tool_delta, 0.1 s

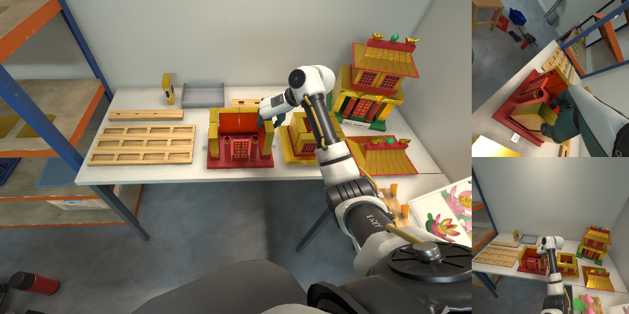R 115 534 543, 2 96 26, -100 3 -3, 15, tips 15 25 124, 15 65 125, 6 44 66, -10 42 59, -22 41 53. Base. Camera 692, 1 79 61, 100 -1 0

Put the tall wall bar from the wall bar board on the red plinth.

R498499505500499501486t500506499i501495499m500500500r500500500l500500500 B500500500
